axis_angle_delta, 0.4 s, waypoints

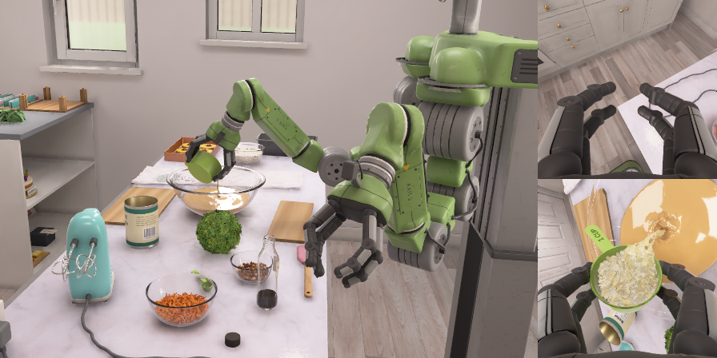R 653 -187 1065, 49 -14 -86, -85 11 -51, 78, tips 19 -49 147, 18 45 147, -18 44 147, -18 -47 146. L 305 579 1154, 36 61 -71, 86 -50 0, 31, tips 18 24 147, 18 -23 147, -18 -24 147, -18 23 147. Base. Camera 328 1319 1519, 9 -95 -30, -99 -10 3

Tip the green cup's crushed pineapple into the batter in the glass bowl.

right position: 0.6 -1.3 0.3; rotation: 0.59 -0.42 -0.69 18.6; gripper: 6.3; thumb: 0.0 0.9 -0.1; index: 0.0 -1.8 -0.2; middle: 0.0 -1.7 -0.2; ring: 0.0 1.9 -0.2
left position: 0.0 0.0 0.0; gripper: 3.1; thumb: 0.0 0.0 0.0; index: 0.0 0.0 0.0; middle: 0.0 -0.1 0.0; ring: 0.0 0.0 0.0
base: 0.0 0.0 0.0
